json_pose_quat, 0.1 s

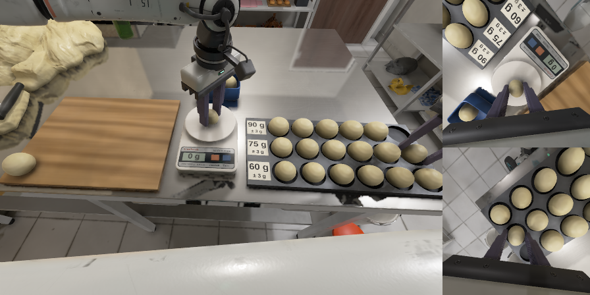R 355 -522 28, 0 0 -100, 79 61 0, 49. L 488 1 60, 7 7 -99, -71 71 0, 39. Base. Head -4 56. Camera 141 -5 418, 56 -4 -83, -7 -100 0
{"right": {"position": [0.355, -0.522, 0.028], "rotation": [0.002, -0.441, -0.898, -0.001], "gripper": 0.049}, "left": {"position": [0.488, 0.001, 0.060], "rotation": [0.048, -0.382, 0.923, 0.019], "gripper": 0.039}, "base": [0.000, 0.000, 0.000], "head": [-0.069, 0.977]}

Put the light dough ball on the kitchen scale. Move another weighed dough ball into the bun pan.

{"right": {"gripper": 0.061}, "left": {"rotation": [0.048, -0.382, 0.923, 0.020], "gripper": 0.067}, "head": [-0.069, 0.976]}
